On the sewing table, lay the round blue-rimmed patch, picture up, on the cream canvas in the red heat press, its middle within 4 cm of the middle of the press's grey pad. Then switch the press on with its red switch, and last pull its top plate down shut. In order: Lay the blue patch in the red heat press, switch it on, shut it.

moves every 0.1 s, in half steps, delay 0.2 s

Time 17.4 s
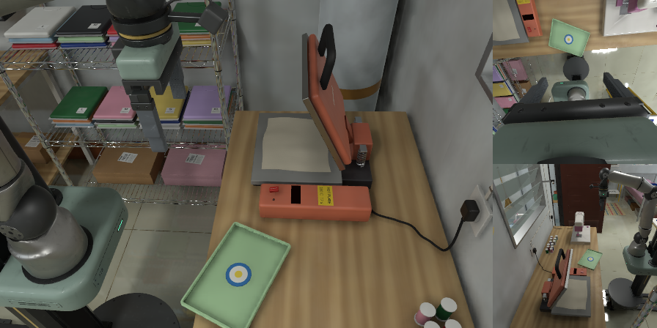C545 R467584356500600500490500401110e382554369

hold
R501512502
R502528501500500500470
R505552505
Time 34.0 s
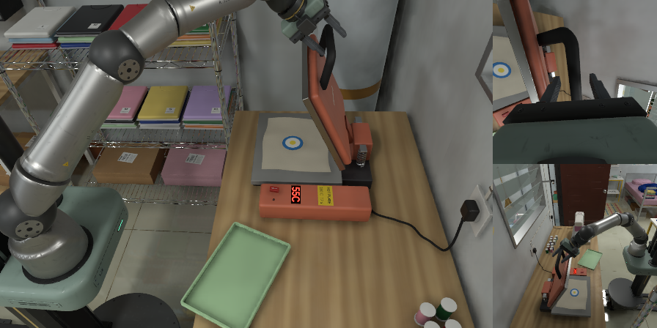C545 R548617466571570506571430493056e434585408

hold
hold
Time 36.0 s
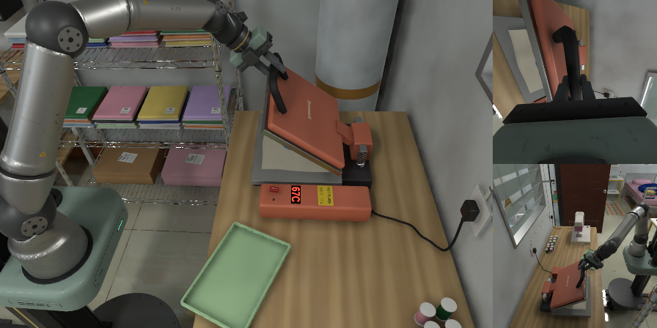C545 R512640470567574501574433492022e413570407

R443590506495502505500
R452588505497502505500
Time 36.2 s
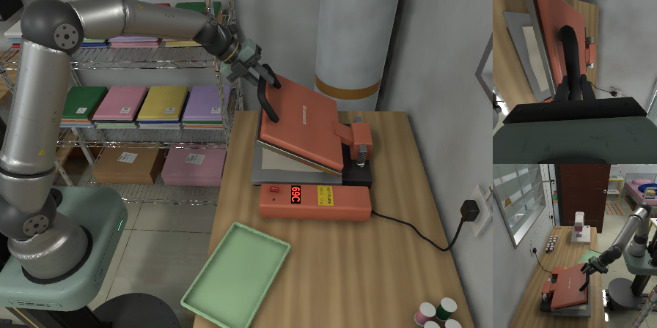C545 R504649470566575499575434492022e411569408

R460584505497502505500
R468578503497502505500
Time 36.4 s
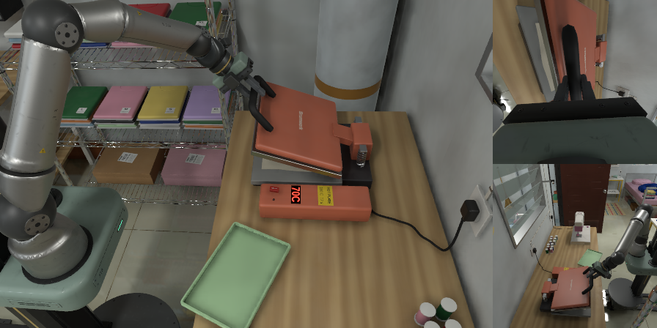C545 R498659471565576497576435492022e409570411

R476568503497502505500
R482558501
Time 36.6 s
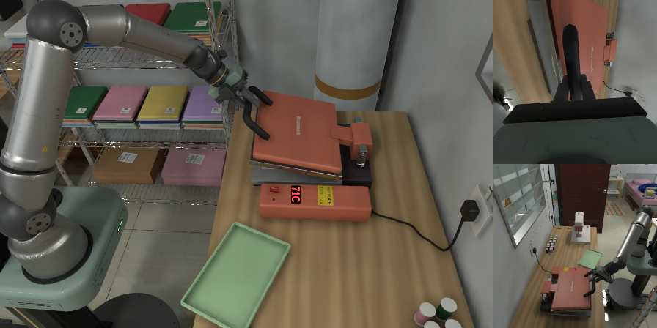C545 R494668471563577496577436492022e409572414

R486548502499502502500
R490538501499502502500
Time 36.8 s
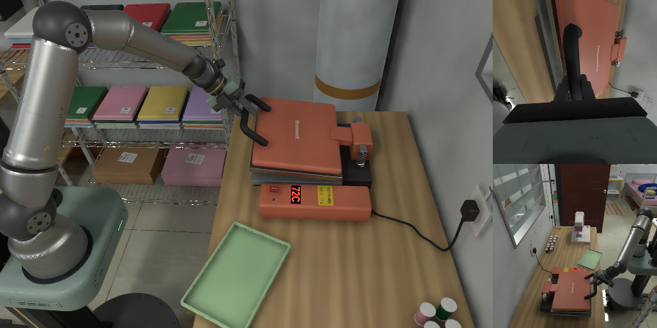C545 R492675471563578495577437492022e410574418

R494524502
R498504501500500500500
